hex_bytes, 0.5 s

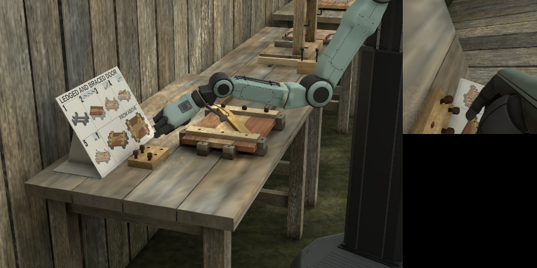R -142 759 1984, -57 69 45, -64 -3 -76, 14, tips 20 33 149, 21 80 150, 8 52 89, -13 48 79. Base. Camera 870, 0 36 93, 100 1 0

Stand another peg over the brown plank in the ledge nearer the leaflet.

8DEA6A95F6C37F46BAE14800800800800800800800800800800800800800800800
